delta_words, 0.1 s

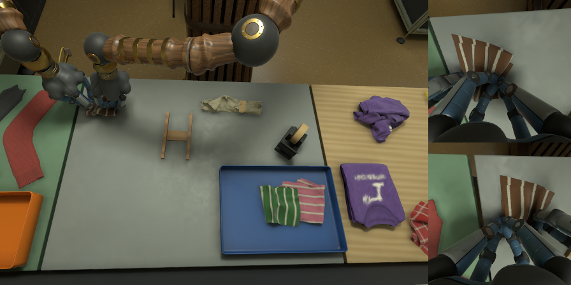R -431 779 467, 17 98 1, 69 -12 -71, 3, tips 0 -5 182, 10 3 181, 0 17 175, -5 6 182. L -321 779 469, -16 99 0, 70 11 70, 0, tips 0 2 180, 15 -4 176, 3 -13 172, -9 -7 181. Base. Camera 800, 6 93 37, 100 -7 0

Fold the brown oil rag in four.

R right 2 down 4 tipright 1 close 3t500531480i462497470m500473482r541494470 L left 2 down 4 away 1 tipleft 1t500473482i471504480m497518488r540507470 B500500500
